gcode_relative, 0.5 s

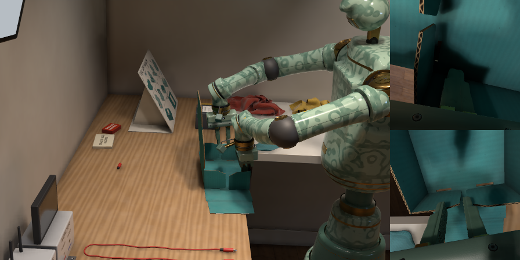R 492 -154 80, -13 -2 -99, 98 13 -13, 25. L 418 39 25, -8 0 -100, 11 -99 -1, 0. Base. Camera 565 1711 874, 2 -93 -37, -100 -4 4

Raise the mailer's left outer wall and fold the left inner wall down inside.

T1 G91 G1 X-0.1 Y0.1 Z0.7 A0.0 B-0.1 C0.2 S26.2
T2 G91 G1 X12.8 Y14.4 Z65.1 A-3.2 B-7.6 C0.8 S0.4
